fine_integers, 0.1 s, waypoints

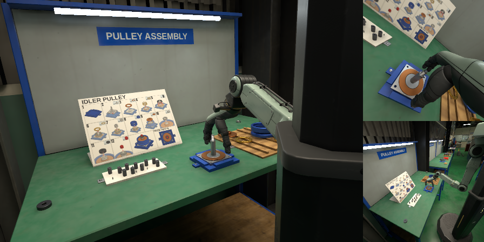R 429 304 58, 2 0 -100, 70 72 1, 103, tips 19 -5 149, 30 117 150, 8 117 150, -13 49 80. Base. Camera -360 150 352, 91 34 -23, 33 -94 -7
42933,30367,5772,11736,28996,159,10322,1912,-506,14881,3043,11741,14988,842,11711,14985,-1339,4857,7958,0,0,0

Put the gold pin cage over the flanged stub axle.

47383,25332,7954,14214,28284,857,10308,1917,-514,14886,3127,11643,14992,835,11642,14983,-1338,4857,7969,5,0,-6
